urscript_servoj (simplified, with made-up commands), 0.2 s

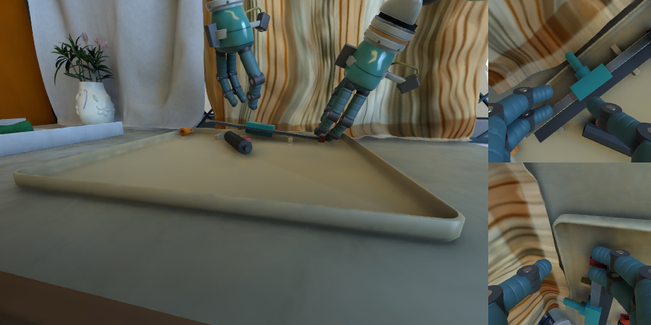R joints 99 77 -54 117 -108 67 80, 597 -163 38, 48 28 -83, -86 30 -40, 39, tips 0 -27 146, 12 30 148, -12 27 147. L joints 125 48 -69 92 -98 81 -75, 610 -1 83, 32 -20 -93, -82 -55 -17, 34, tips 0 26 145, 12 -25 146, -12 -25 146. Torso joints 260. Base. Head 0 16. Camera 177 0 81, 96 0 -28, 0 -100 0
right: servoj([1.7249, 1.3473, -0.9435, 2.0355, -1.8798, 1.1732, 1.3941])
right: rq_move(177)
right: set_thumb([0.000, -0.027, 0.146])
right: set_index([0.012, 0.030, 0.148])
right: set_middle([-0.012, 0.027, 0.147])
left: servoj([2.1872, 0.8419, -1.2055, 1.6128, -1.7090, 1.4197, -1.3022])
left: rq_move(186)
left: set_thumb([0.000, 0.026, 0.145])
left: set_index([0.012, -0.025, 0.146])
left: set_middle([-0.012, -0.025, 0.146])
set_torso([0.260])
set_base([0.000, 0.000, 0.0000])
set_head([-0.0016, 0.2867])

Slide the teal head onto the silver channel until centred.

right: servoj([1.7218, 1.3455, -0.9451, 2.0360, -1.8848, 1.1696, 1.3973])
right: rq_move(176)
right: set_thumb([0.000, -0.028, 0.146])
right: set_index([0.012, 0.030, 0.147])
right: set_middle([-0.012, 0.028, 0.147])
left: servoj([2.2086, 0.8232, -1.2127, 1.6654, -1.7155, 1.5087, -0.9221])
left: rq_move(184)
left: set_thumb([0.000, 0.027, 0.145])
left: set_index([0.012, -0.026, 0.146])
left: set_middle([-0.012, -0.026, 0.146])
set_base([0.000, 0.000, -0.0001])
